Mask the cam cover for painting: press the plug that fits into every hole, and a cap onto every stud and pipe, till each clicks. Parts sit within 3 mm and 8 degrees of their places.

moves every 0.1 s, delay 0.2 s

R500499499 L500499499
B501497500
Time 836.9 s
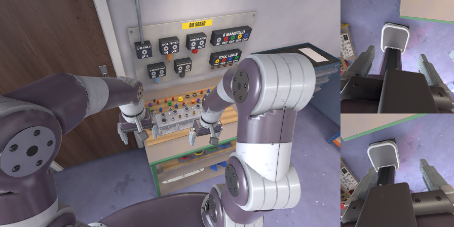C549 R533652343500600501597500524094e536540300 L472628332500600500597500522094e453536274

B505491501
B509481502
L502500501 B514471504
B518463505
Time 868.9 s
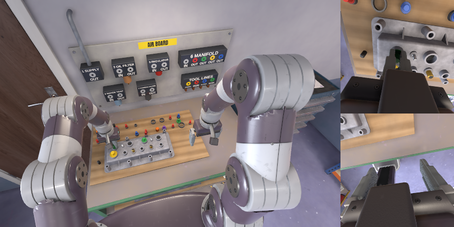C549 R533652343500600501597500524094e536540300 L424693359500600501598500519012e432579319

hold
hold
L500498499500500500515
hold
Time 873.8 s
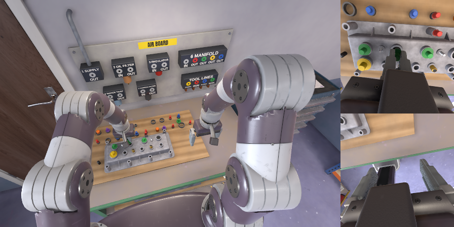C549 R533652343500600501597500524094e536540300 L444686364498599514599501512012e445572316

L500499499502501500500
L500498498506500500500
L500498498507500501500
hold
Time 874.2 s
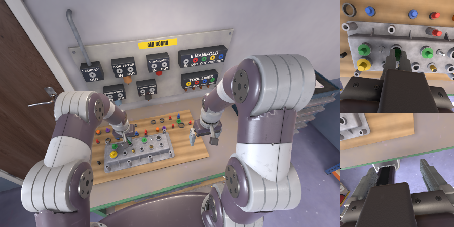C549 R533652343500600501597500524094e536540300 L444686364498599516599500512012e445572315

L500499499501500500500
hold
hold
hold
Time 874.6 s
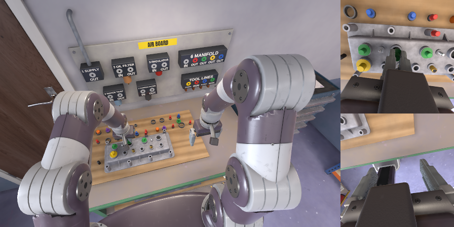C549 R533652343500600501597500524094e536540300 L444686364497598521599500512012e445571314

hold
hold
L499499498
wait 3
L500502499
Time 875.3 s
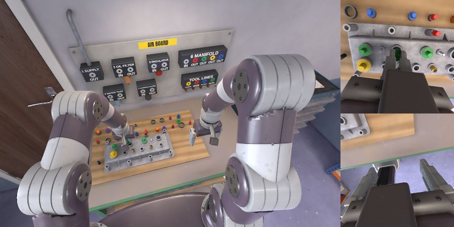C549 R533652343500600501597500524094e536540300 L444686364497598521599500512012e445571314

L500506499
L500508499
L500508499
L500509499
L500511499
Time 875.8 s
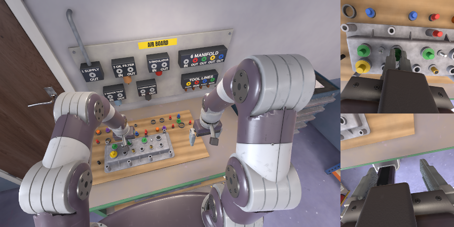C549 R533652343500600501597500524094e536540300 L444688364498598521599500512012e445572315

L500514498
L500517498
L500516498
L500513498
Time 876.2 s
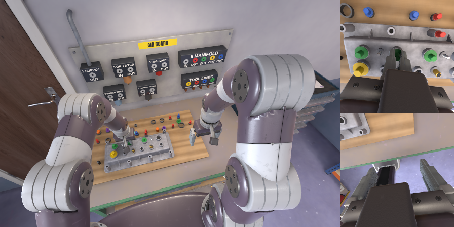C549 R533652344500600501597500524094e536540301 L444691365497598522599500512012e445575317

hold
hold
L500505498
L500499498
L500498498
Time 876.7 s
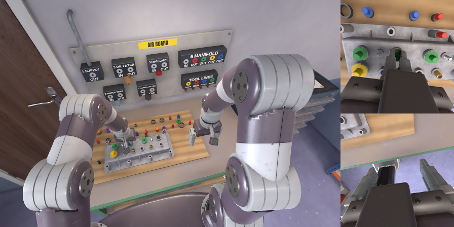C549 R533652344500600501597500524094e536540301 L444692365497597522599500512012e445576318

hold
hold
hold
hold
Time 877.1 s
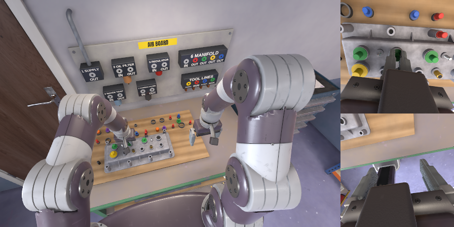C549 R533652343500600501597500524094e536540300 L444692364498598521599500512012e445575316

L500498498500500500515
hold
hold
hold
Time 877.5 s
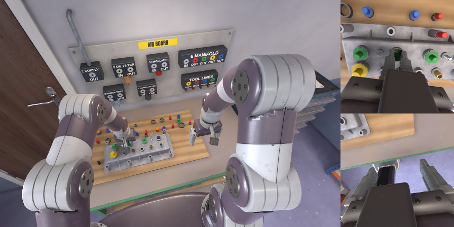C549 R533652343500600501597500524094e536540300 L444692364497598521599500512027e445575316

L500498500
L498490501
L495482505500499500500
L484484519501496500500
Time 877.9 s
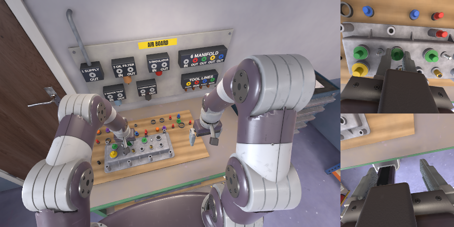C549 R533652343500600501597500524094e536540300 L444692364497598521599500512027e445575316

L473491533502494500500
L466497541502493500500
L464501543502493501500
L464505543502494501500
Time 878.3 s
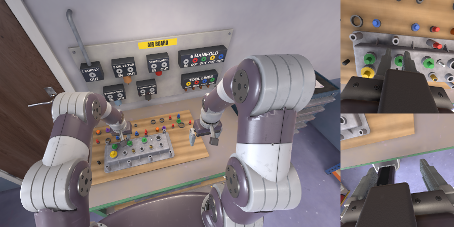C549 R533652343500600501597500524094e536540300 L438686372497597522599500517027e441574317

L466509541503494501500
L470517536503495501500
L475524530503496501500
L485524518
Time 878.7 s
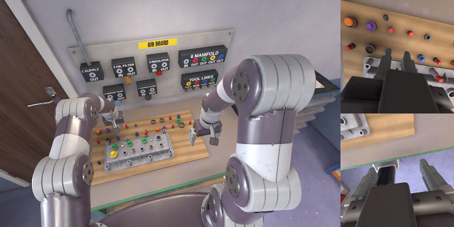C549 R533652343500600501597500524094e536540300 L423688390494597524597500526027e434587323

L493520508502499501500
L498511501
hold
hold
